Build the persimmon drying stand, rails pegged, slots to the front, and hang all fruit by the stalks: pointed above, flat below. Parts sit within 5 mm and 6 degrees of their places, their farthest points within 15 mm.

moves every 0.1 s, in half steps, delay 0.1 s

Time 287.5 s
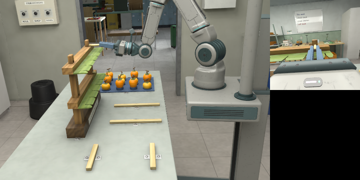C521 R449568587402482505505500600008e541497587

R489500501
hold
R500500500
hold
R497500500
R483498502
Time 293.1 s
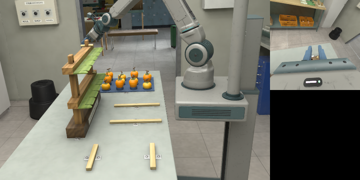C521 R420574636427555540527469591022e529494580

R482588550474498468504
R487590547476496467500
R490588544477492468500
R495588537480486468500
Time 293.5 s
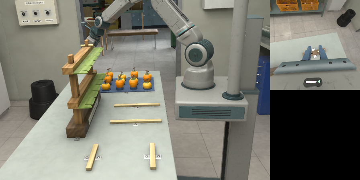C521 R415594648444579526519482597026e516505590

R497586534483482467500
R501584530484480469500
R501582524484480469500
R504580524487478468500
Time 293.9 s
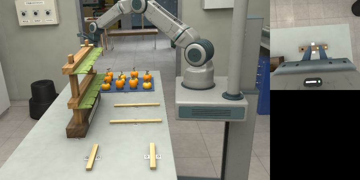C521 R415611654461592509504492600026e506521602

R504574524489480470500
R503556518492484478500
R503536513493490486500
hold
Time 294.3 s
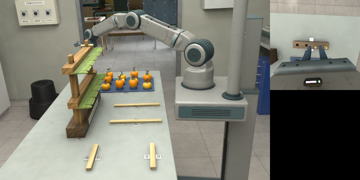C521 R415624658477597499491499600026e498542610

R502506501
hold
hold
R498516499
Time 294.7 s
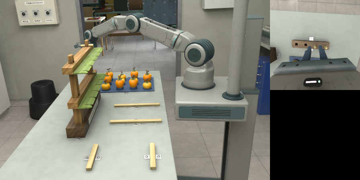C521 R416626659479598497489501599026e497546611

R498532499
R498538499500498500500
R500530500
R502516501
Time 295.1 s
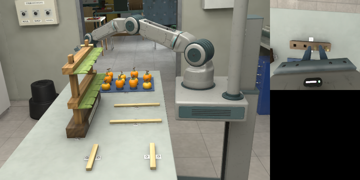C521 R415632659479598497488501599026e497548612

hold
hold
hold
R500500500500500500474
hold
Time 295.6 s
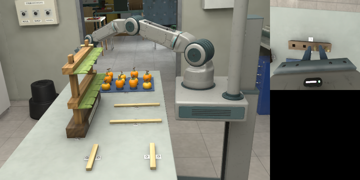C521 R416633659479598497488501599026e496549612

hold
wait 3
R500478500
R501454498
R508434496500506503500
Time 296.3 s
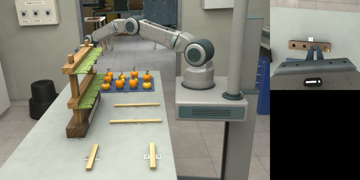C521 R416632659479598496488501599009e497549612

R516432493501514508500e521422478
R525450492501524514500
R534472487500532516500
R540486486502536517500
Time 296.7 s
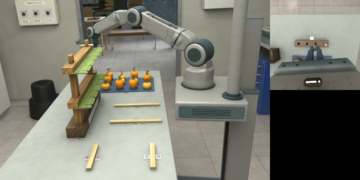C521 R417621658475597498494500600009e501535608

R540486486502536517500
R541486485500536518500
R540488486500536518500
R542488488500536518500
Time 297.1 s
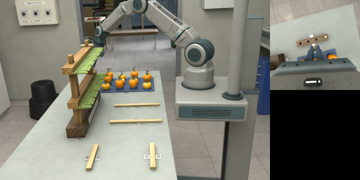C521 R426617655463593508522501597009e509519603

R540488486500536518500
R540488486500536518500
R540486486502536517500
R543486486502536517500
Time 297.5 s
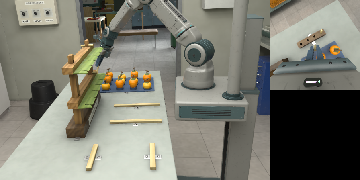C521 R434615653455588518544504590009e516509598

R544486482502536517500
R546488479504538517500
R547488472507536516500
R548488462508536515500
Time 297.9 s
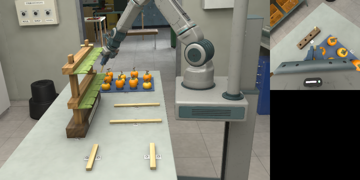C521 R444612649451581533567510574009e522502592

R551490454510536513500
R555490444514538509500
R556492432516536506500e497480417
R557492420520536504500e500484419
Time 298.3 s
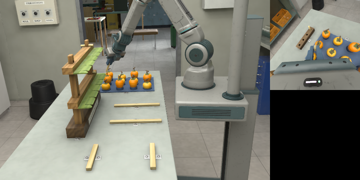C521 R454610640455573551582512555009e524496580

R559494414523534498500
R558496405524532494500
R555496397525528492500
R550496393526522493500
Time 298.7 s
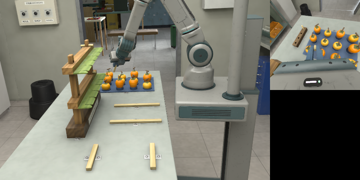C521 R465608626467565568592507538009e524494564

R541496391525516495500
R531496388525510498500
R521496385524502502500
R508494381523492506500
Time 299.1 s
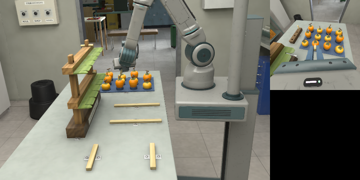C521 R476606602481551584597497524009e521495551

R498494384522482511500
R487492390521474512500
R478492401517468514500
R474492413514466514500
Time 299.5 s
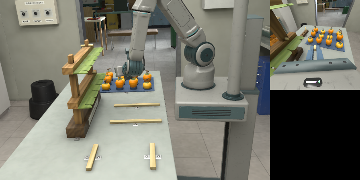C521 R476605579469535588594499534009e518500537

R472492422511464515500
R468492426511464515500
R469492427511462515500
R469492427510462516500
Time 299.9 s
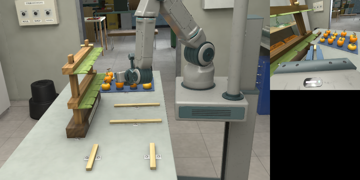C521 R471603564447524582584503553009e518503527

R471492426510462516500
R472492427511464515500
R472492427511464515500
R472490427511464515500
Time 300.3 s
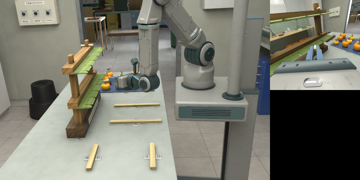C521 R465602547424510564565507576009e518508518

R472490424510464516500
R473490426510462516500
R475492424511462515500
R476492425511462515500
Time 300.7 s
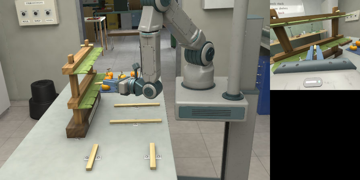C521 R459600532410497543543507590009e517513511

R475492424511464515500
R476492425511464515500
R480492431510466513500
R487494447507474511500
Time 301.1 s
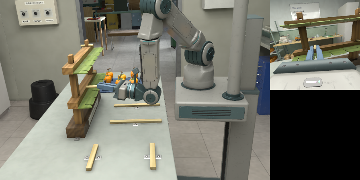C521 R454598518403487521521503598009e516519505

R491496467504482508500
R496498483
hold
R500498500
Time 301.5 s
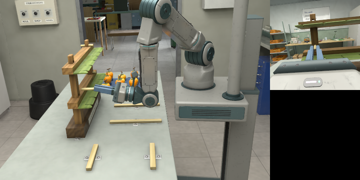C521 R452597508402479504504500600009e516522503

hold
hold
hold
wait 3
R502516501501500498500
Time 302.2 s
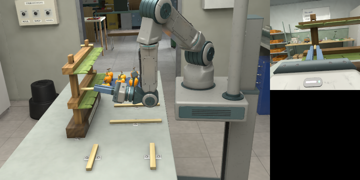C521 R452597508402479504504500600009e516521503

R502532501
R494536501
R489526501
R483514502
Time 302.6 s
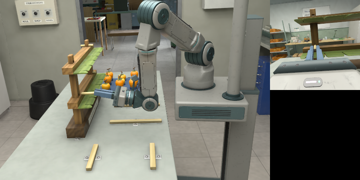C521 R451603508402480504504499600009e514526501

R480508502
R480504502500502497500
R483502502
R489500501500500500500
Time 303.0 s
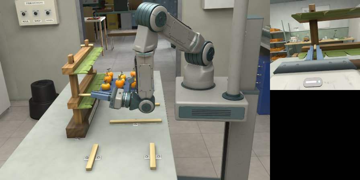C521 R447604509402481505505499600009e512528501

hold
hold
hold
R489498501
R476498501
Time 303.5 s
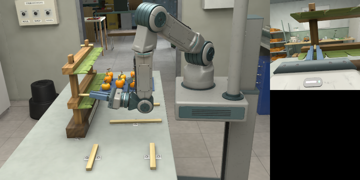C521 R446604509402480504505499600009e511528501

R467498501
R467500501
R472500503
R477500502
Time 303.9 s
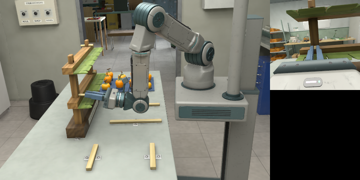C521 R441604509402480504505499600009e510528503

R486500501
R494500501500502500513
R500500500
hold
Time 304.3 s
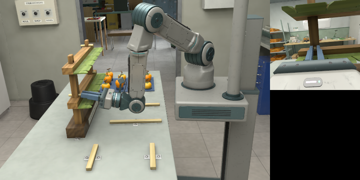C521 R438604509402480505505499600022e509529503

hold
hold
hold
R515496507500500497500
R530492520501504496500
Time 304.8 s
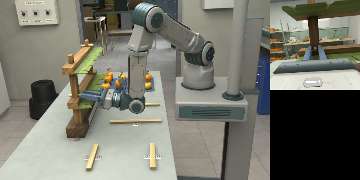C521 R438604509402480505505499600022e509529503

R531494557503514490500
R520498595506524484500
R512500620507530480500
R511500627506530477500
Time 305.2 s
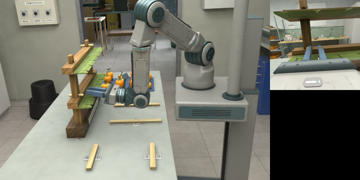C521 R443603519402487513514496599022e510523507

R514502627506530477500
R514500627508530478500
R514500624508532478500
R515500625506532477500
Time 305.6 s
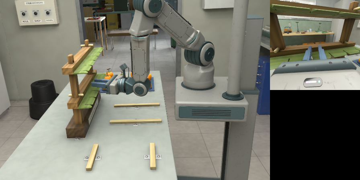C521 R445603545406501533533488594022e510515517

R515500625506532477500
R514500627505530478500
R511498624502528478500
R507498623498526480500
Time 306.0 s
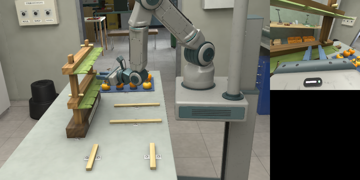C521 R448603570416513553549477584022e511509527

R504498623496524483500
R501500623492522485500
R497500620487520487500
R494498620483518489500
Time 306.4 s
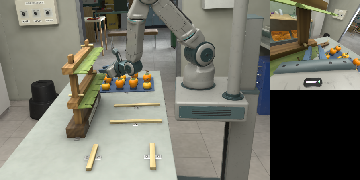C521 R449603595428524566560472575022e511505540

R489500619481516492500
R485500618477516494500
R479504615474514494500
R476504613471512494500
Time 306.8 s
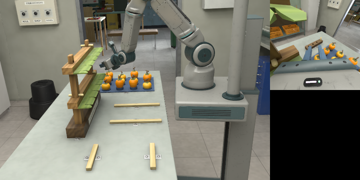C521 R447603619439537569567478571022e512502553

R470512611469508490500
R465518604466506485503
R460524594466504482500
R458528585465502479500
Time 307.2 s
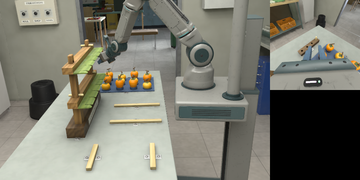C521 R441606642446556563571488570025e511503567

R457534573467498477500
R457538563466494475500
R458540553468492473500
R457540545471492473500
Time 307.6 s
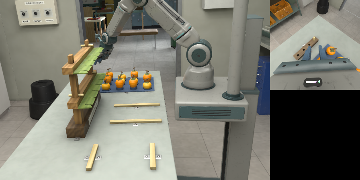C521 R433611656455574550570494572025e505511581

R457540539471492473500
R456538537472492474500
R459534536474492475500
R463532532477492478500
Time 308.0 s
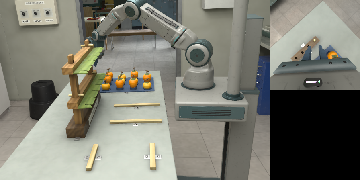C521 R423620666471592528564497577025e497528594

R469526524480492483500
R479518516485494487500
R488508508
R495502503497500497500
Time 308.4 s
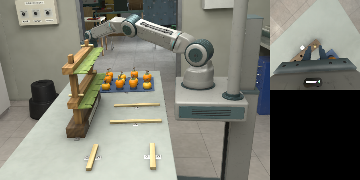C521 R417626671483598513560500580025e492551607

hold
hold
hold
hold
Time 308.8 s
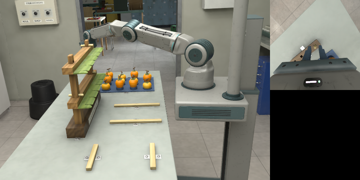C521 R416627672484598511560501580025e492556609

hold
R500498500
hold
R500498500
hold
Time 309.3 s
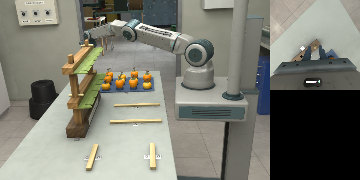C521 R416626672484598511560501580025e492555609

hold
R500516500
R500530500
R500536500
R500528500502498501500
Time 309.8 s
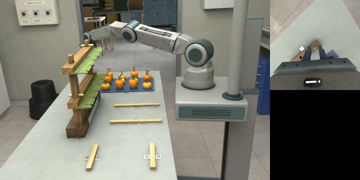C521 R416630672484598511560501580025e492557609

R501518498
hold
hold
hold
R500498500500500500475
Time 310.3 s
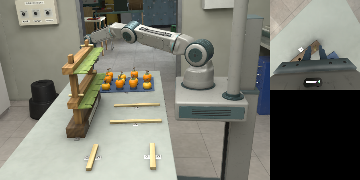C521 R416633672483598512559500581025e492557609

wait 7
R500502500
hold
hold
R500480500
